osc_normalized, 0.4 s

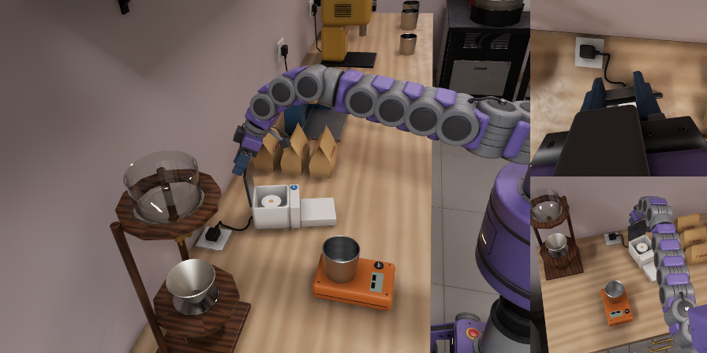R 840 71 202, 44 13 -89, 28 -96 0, 40. Base. Camera 400 988 898, 30 -75 -59, -95 -31 -8

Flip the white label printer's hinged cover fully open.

[0.099, 0.030, -0.029, 0.000, 0.000, 0.000, 0.21, 0.000, 0.000, 0.000]
